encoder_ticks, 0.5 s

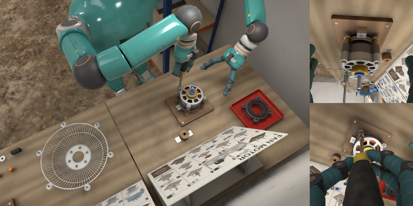R joints 135 49 -73 94 114 -99 -23, 458 -28 255, 1 1 -100, -19 98 1, 15, tips 0 -17 145, 12 15 145, -12 16 146. L joints 119 70 -90 92 -45 65 23, 527 108 133, -13 -56 -82, 97 -24 1, 126, tips 0 75 146, 12 -74 147, -12 -74 147. Torso joints 387. Base. Camera 762 -419 930, -36 30 -88, 68 73 -3
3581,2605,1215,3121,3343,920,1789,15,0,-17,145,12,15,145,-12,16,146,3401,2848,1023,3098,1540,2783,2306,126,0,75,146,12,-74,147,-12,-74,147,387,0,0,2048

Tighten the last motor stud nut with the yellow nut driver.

3530,2581,1299,3123,3305,867,1039,0,0,5,135,12,-3,137,-12,-2,138,3404,2849,1024,3099,1540,2785,2308,126,0,76,146,12,-73,146,-12,-73,147,386,0,0,2048
